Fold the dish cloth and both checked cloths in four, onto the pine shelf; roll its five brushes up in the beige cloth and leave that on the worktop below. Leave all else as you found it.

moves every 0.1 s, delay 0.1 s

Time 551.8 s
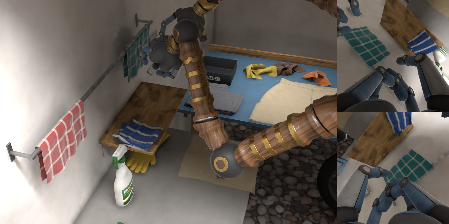C536 R501695635441580511424440525040t500473675i475500611m500533679r518500644e629652685 L485695588460575553576560474040t500528675i473500610m500468679r513500639e546720485

R484482521502503496500 L486482524500501497500
R484484520503502496500e483482494 L485483524500501497500
R483484519503502496500e483482493 L484484523500500498500e492483511
R483485519502502497500e482486492 L485486521501500498500e488474517
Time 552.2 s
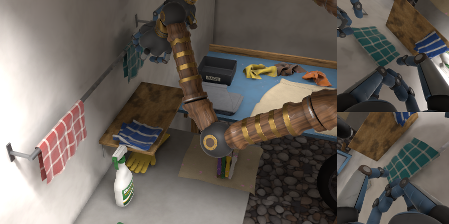C536 R493687645446583515421444526040t500473675i475500611m500533679r518500644e624644683 L478688600465577553579555473040t500528675i473500610m500468679r513500639e539707494

R484487517502502497500 L485488520500500497500
R485489516502502497500 L485489519500500498500
R486491515502502498500 L487491518500501499500
R487492514502501498500 L488492516501501499500
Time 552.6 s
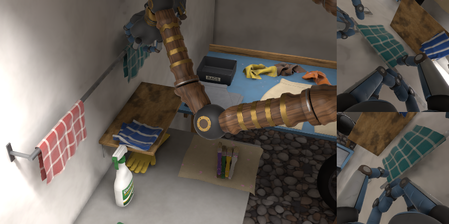C536 R486683654451585519419448527040t500473675i475500611m500533679r518500644e617638680 L471683610468579553581551472040t500528675i473500610m500468679r513500639e534696502

R488492512502501498500 L490493514501500499500
R490493508e485495492 L491495511500500499500
R495496503501501499500e490495494 L495496505
hold
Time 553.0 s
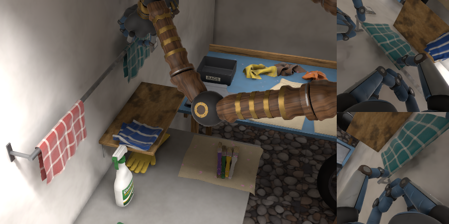C536 R481680660454586521418450527040t500473675i475500611m500533679r518500644e612635677 L466681617471580553582549471040t500528675i473500610m500468679r513500639e532687508

hold
hold
R501498499
hold
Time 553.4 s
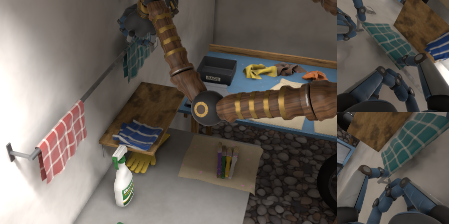C536 R481680659455587521418450528040t500473675i475500611m500533679r518500644e612634677 L466680617470579553582550472040t500528675i473500610m500468679r513500639e532687508

R500500499t500501499i500500502r504500495 L500501499t500498499r503500496
R499503498 L499502499
R499504498t500501499r503500495 L499503499
R499504499r503500495 L499504499t500499499
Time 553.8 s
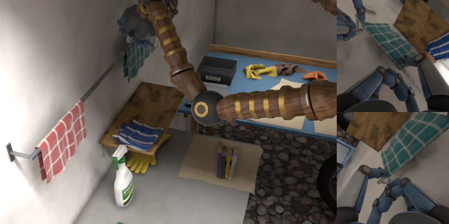C536 R480681660455587521418450527040t500474674i475500611m500533679r517500645e611635677 L466681617470579553582550472039t500527675i473500610m500468679r512500640e532687508

R499504499 L499504499
R499503499 L499503499
R499503499 L499503498r503500496
R498504499i500500502 L499504498
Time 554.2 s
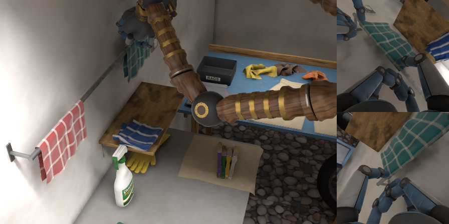C536 R479683660455587521418450528039t500474674i475500611m500533679r517500644e610636677 L465684618470579553582550472038t500525674i473500610m500468679r512500640e533688508

R498504499 L498504499
R498503498 L498504499
R499503498 L499504499
R499503499 L499504499
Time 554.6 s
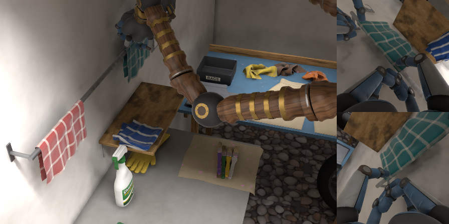C536 R478685661455587521418450528039t500474674i475500610m500533679r517500644e610638676 L464686618470579553582550472038t500525674i473500611m500468679r513500641e533688508

R499503499 L499504499
R498504499 L499504499
R498504499 L499504499
R499504498 L498504498
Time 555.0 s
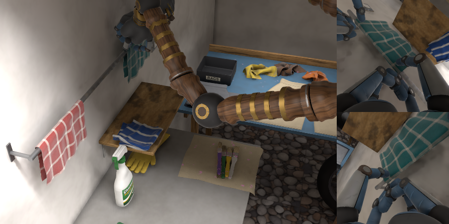C536 R477688661455587521418450528039t500474674i475500610m500533679r517500644e609639676 L463688619470579553582550472038t500525674i473500611m500468679r513500641e533689508

R499504498 L498504498
R499503499 L499503499
R499503499 L499503499
R499503499 L499504499
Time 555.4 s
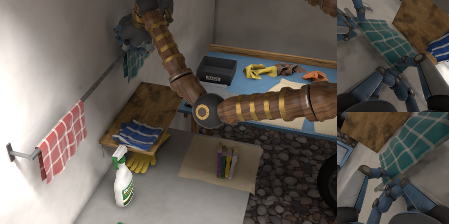C536 R476690661455587521418450528039t500474674i475500610m500533679r517500644e608640675 L461690619470579553582550472038t500525674i473500611m500468679r513500641e533689508

R498504500e493502498 L498504499
R498504500e494503498 L499503499
Re495504497 L500501498
hold
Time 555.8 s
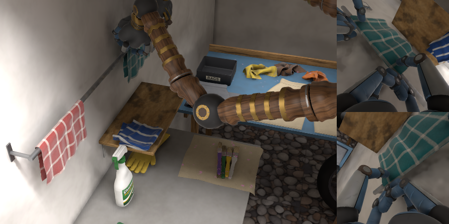C536 R474692662455587521418450528039t500474674i475500610m500533679r517500644e607641675 L460692620470579553582550472038t500525674i473500611m500468679r513500641e534690508

L501499498
hold
hold
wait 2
R501498497 L501498498
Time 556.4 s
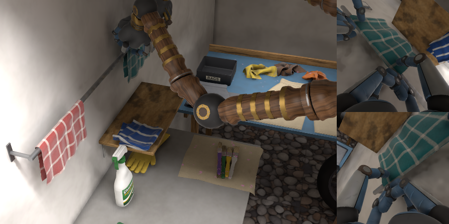C536 R474692662455587521418450528039t500474674i475500610m500533679r517500644e607641675 L460693620470579553582550472038t500525674i473500611m500468679r513500641e534689508

hold
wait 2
Lt500498502m500502501
hold
hold
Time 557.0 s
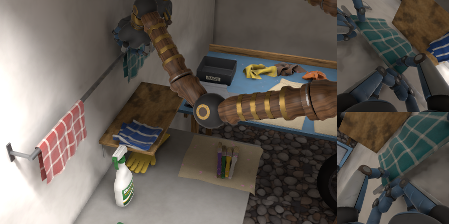C536 R474692662455587521418450527039t500474674i475500610m500533679r517500644e607641675 L460692619470579553582550472038t500525674i473500611m500468679r513500641e534689508

Lt500498502m500502501
Lm500502500
Lt500498501m500502500
Lt500498501m500502500
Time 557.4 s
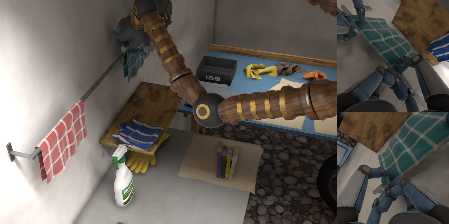C536 R474692662455587521418450528039t500474674i475500610m500533679r517500644e607641675 L460692620470579553582550472033t500523677i473500611m500470681r513500641e534689508

Lt500498501m500502500
Lt500498501m500502500
Lt500497501m500502500
Lt500496500m500502500
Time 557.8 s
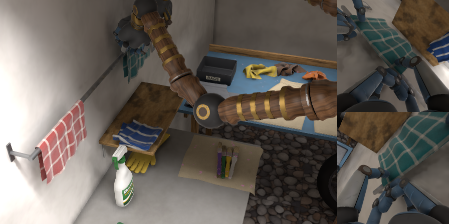C536 R474692662455587521418450528039t500474674i475500610m500533679r517500644e607641675 L460692619470579553582550472029t500521678i473500611m500472680r513500641e534689508

Lt500495499m500502500
Lt500493498m500502500
Rt500502502m500498500 Lt500492497m500502500
Lt500492496m500502500
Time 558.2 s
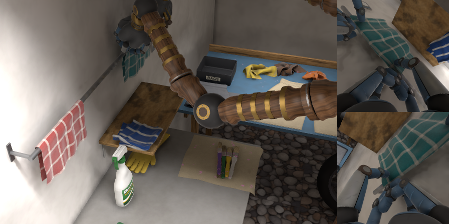C536 R474692662455587521418450528039t500474674i475500610m500533679r517500644e607641675 L460692619470579553582550472024t500518679i473500611m500474680r513500641e534689508

Rm500498500 L500498498t500492496m500502500
Rt500502501m500498500 Lm500502500
Rt500502501m500498500 Lt500492496m500502500
Rt500502501m500498500 Lm500502500
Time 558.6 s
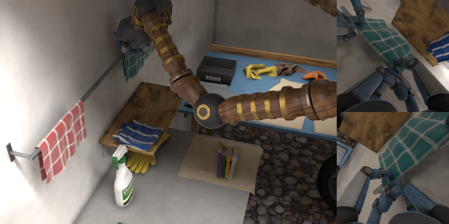C536 R474692662455587521418450528034t500476676i475500610m500530679r517500644e607641675 L460693619470579553582550471020t500516679i473500611m500477680r513500641e534689508

Rt500502501m500498500 Lm500503500
Rt500502501m500498500 Lm500503499
Rt500502501m500498500 Lm500504499
Rt500502501m500498500 Lm500504498
Rt500503501m500498500
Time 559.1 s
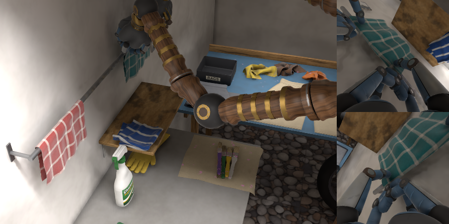C536 R474692662455587521418450528029t500479678i475500610m500528679r517500644e607641675 L461693619470579553582550471017t500516679i473500611m500479680r513500641e534689508

Rt500504500m500498500 Lm500504498
Rt500505499m500498500
Rt500507497m500498500 Lm500504499
Rt500507497m500498500
